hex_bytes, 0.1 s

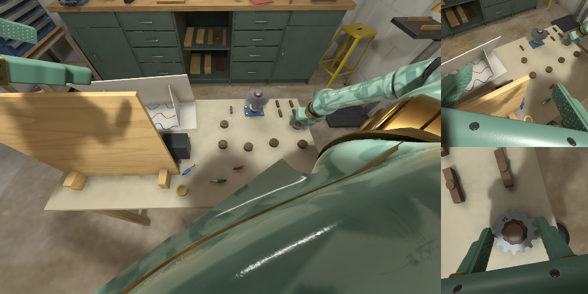R 380 593 506, 2 94 33, 100 0 -6, 59. L -227 114 218, 38 61 69, 80 15 -58, 110. Base. Camera 620, 0 85 53, 100 0 0

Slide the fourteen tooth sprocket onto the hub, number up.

8327E679F8008008008F8800800800800800800000800800800
